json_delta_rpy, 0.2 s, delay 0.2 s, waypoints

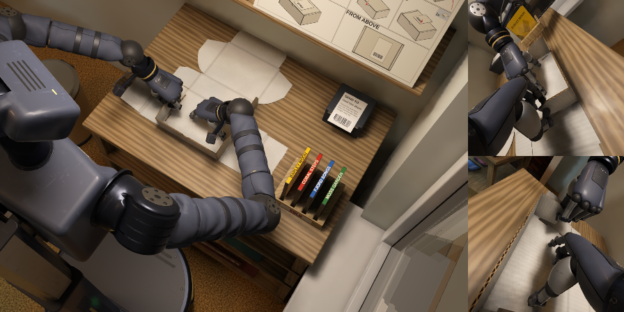R 492 -75 792, 1 1 -100, 10 99 1, 75, tips 15 -15 121, 15 105 124, 6 43 74, -10 40 66, -21 39 59. L 479 48 824, 8 0 -100, -7 100 0, 0, tips 18 -37 106, 19 -51 107, 6 -45 63, -10 -42 56, -22 -42 51. Base. Camera -125 -498 2228, 37 19 -91, 52 -85 3

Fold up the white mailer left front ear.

{"right": {"position": {"x": -1.9, "y": -3.0, "z": -18.2}, "rotation": {"roll": -0.6, "pitch": 0.8, "yaw": 0.4}, "grip": 0.62, "thumb": {"thumb_x": -1.4, "thumb_y": 9.9, "thumb_z": 2.0}, "index": {"index_x": 0.6, "index_y": -14.5, "index_z": 3.3}, "middle": {"middle_x": 0.0, "middle_y": -0.1, "middle_z": 0.0}, "ring": {"ring_x": -0.1, "ring_y": -0.1, "ring_z": 0.4}, "little": {"little_x": 0.1, "little_y": 0.0, "little_z": -0.1}}, "left": {"position": {"x": 13.0, "y": 1.0, "z": -15.5}, "rotation": {"roll": -0.8, "pitch": 0.0, "yaw": 0.2}, "thumb": {"thumb_x": 1.6, "thumb_y": -12.8, "thumb_z": -7.8}, "index": {"index_x": 2.9, "index_y": 12.7, "index_z": -9.0}, "middle": {"middle_x": 0.0, "middle_y": 0.0, "middle_z": -0.1}, "ring": {"ring_x": -0.3, "ring_y": -0.3, "ring_z": -0.4}, "little": {"little_x": 0.7, "little_y": 0.9, "little_z": 0.8}}}
